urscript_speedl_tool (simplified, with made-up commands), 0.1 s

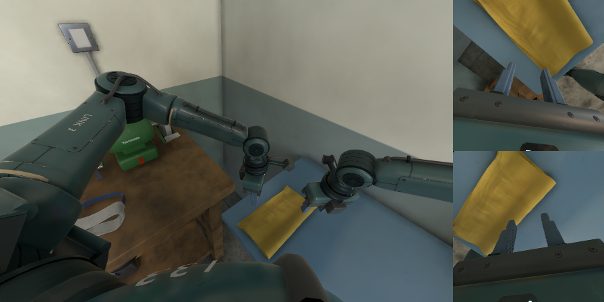R 261 450 253, -1 99 14, 100 0 6, 44. L 95 448 296, 12 99 -6, -35 -2 -94, 44. Base. Head 20 41. Camera 534, 0 66 75, 100 0 0

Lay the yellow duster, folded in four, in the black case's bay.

right: speedl(in_tool([-0.020, -0.060, 0.002, 0.09, 0.08, -0.72]), a=5)
right: rq_move(155)
left: speedl(in_tool([0.045, -0.046, 0.008, -0.07, 0.05, 0.66]), a=5)
left: rq_move(153)
set_base([0.000, 0.000, 0.00])
set_head([0.00, 0.00])
